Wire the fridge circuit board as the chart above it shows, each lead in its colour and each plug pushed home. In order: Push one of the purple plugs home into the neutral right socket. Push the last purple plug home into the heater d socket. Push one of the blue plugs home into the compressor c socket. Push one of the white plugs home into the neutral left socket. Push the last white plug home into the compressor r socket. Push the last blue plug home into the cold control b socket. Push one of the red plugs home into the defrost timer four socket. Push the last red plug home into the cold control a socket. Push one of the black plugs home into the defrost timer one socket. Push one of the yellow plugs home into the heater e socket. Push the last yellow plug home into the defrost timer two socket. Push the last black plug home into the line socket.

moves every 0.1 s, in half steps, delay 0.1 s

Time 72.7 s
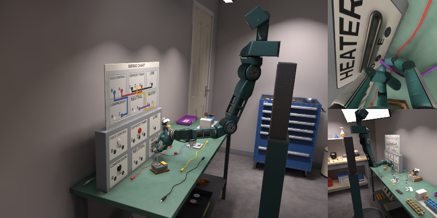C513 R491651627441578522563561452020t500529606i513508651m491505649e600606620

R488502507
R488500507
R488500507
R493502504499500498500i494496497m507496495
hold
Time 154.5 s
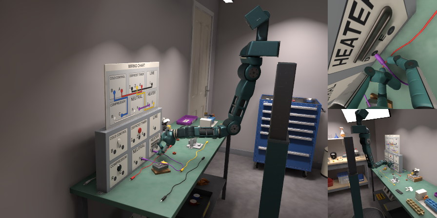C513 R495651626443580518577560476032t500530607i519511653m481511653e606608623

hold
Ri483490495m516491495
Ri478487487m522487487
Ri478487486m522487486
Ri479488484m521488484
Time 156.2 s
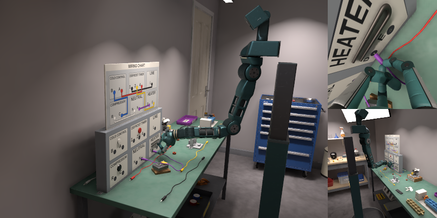C513 R495652626443580517577559476015t500530606i509505649m493504647e606608623

R474498513
R473498514502500501500
R473500514
hold
R476500512
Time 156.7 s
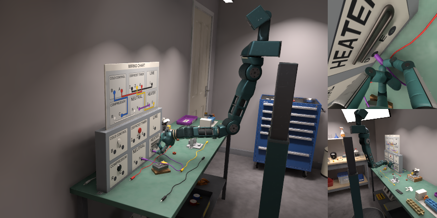C513 R494652626443581518577559477016t500530606i509505648m493504646e603607623

R482500511501500502500
hold
hold
R495500503
R505500497
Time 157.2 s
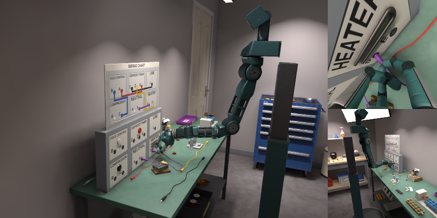C513 R494652626443581517577559477016t500530606i509505648m493504646e604607623

R507504496
hold
hold
Ri510506498m487508501
Ri511506498m489506498
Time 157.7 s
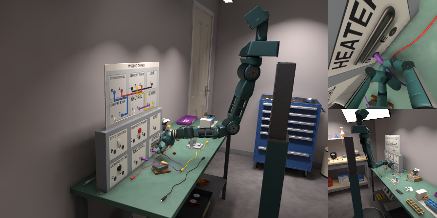C513 R494652626443580518577560477015t500530606i509505648m494504646e605608623

R506502498
Ri511506501m488507502
Ri503501504m495503506
Ri498499505m501499505
Ri495497504m505497504
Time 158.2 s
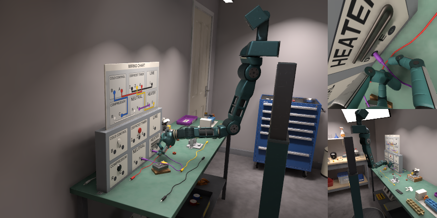C513 R495652626443580518577560477036t500530606i522512648m479512648e606608623

Ri496498503m503498503
hold
hold
hold
hold
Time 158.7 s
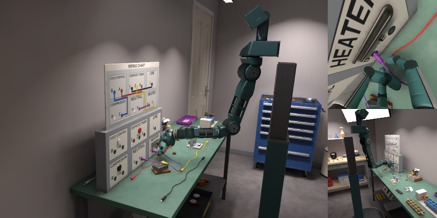C513 R495652626443580518577560477030t500530606i517510652m482510652e606608623

R511476495
R524448489
R537424484m501500500
R541406485498502501500
R529392492494504502500
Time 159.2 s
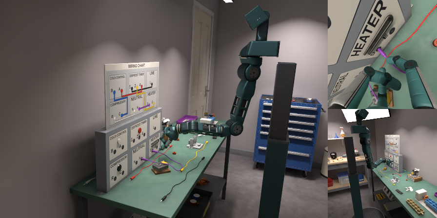C513 R502637623443580518576560476030t500530606i517510652m483510652e612609623

R512386505488506503500
R503386520476510504500
R504388530461512508500
R506390540449514511500
R509390547442514514500
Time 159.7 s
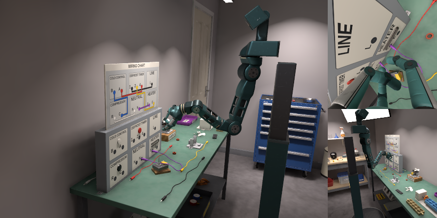C513 R504609627439579504571556457030t500530606i517510652m483510652e608608624

R507394550442510515500
R507396550446508516500
R507396550452504515500
R505394550457500511500
R505394550463494510500
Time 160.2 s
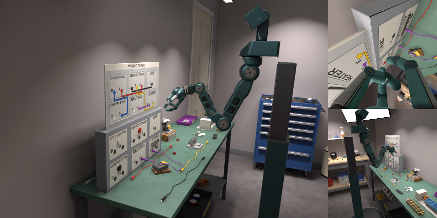C513 R506580639428564472560536428030t500530606i517510652m483510652e596605633

R506396552467490507500
R506396552471486501500
R506396552476484496500
R508394554478480489500
R512396553478478481500
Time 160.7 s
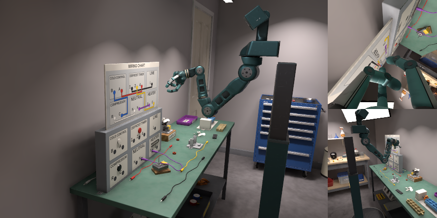C513 R508548654434551445569514429030t500530606i517510652m483510652e575584661

R511406549477478475500
R507416544476478471500
R508436531479482475500
R507456519485488483500
R504478507494494491500
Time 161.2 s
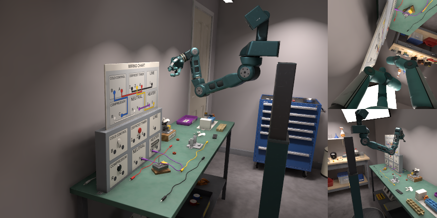C513 R511529663455551426580486442030t500530606i517510652m483510652e568560679

hold
hold
hold
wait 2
R500502500
R499510498e500510500
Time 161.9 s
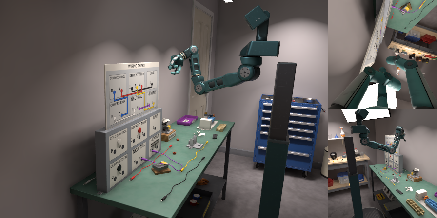C513 R511528664458551425581483443030t500530606i517510652m483510652e568557680

R499522498e500522500
R500534500e500534500
R499542502e500542500
R499550502e502550499
R500552500e501552498
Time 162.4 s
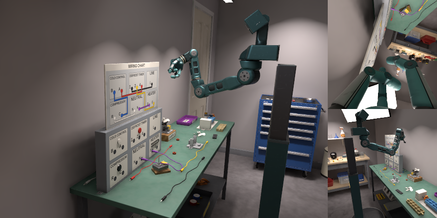C513 R511536664458551425581484443030t500530606i517510652m483510652e568566680

R501550498e501550498
R499544498e500544500
R500542500e500542500
R500542500e500542500
R500542500e500542500
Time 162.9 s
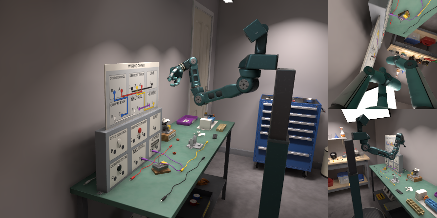C513 R511548664458551425581483443030t500530606i517510652m483510652e568577680

R500540500e500540500
R500538500e500540500
R500540500e500540500
R500540500e500540500
R500540500e500540500
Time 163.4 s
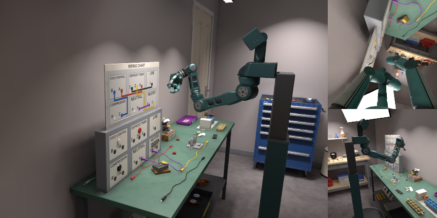C513 R511559664458551425581484443030t500530606i517510652m483510652e568588680

R500540500e500540500
R500538500e500538500
R500534500e500536500
R500536500e500536500
R502534499e499534502
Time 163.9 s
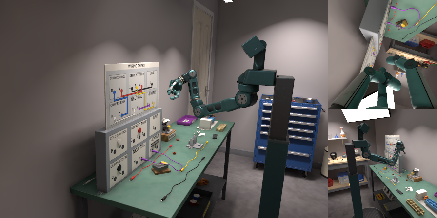C513 R511570664458551425581484443030t500530606i517510652m483510652e568600680

R500524500e497528503
R500512500
hold
hold
hold
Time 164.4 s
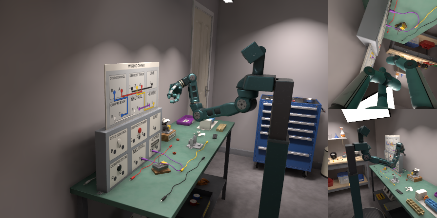C513 R511575664458551425581483443030t500530606i517510652m483510652e568604680

R500500500
hold
R500482500
R500454500
R489430505498500501500
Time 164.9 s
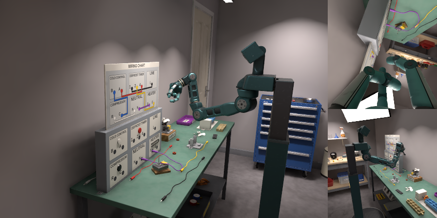C513 R511570664458551425581483443030t500530606i517510652m483510652e567600681

R472420512496496501500
R448456522495494503500
R425520530493494506500
R418572534493496506500
R424594533495498503500
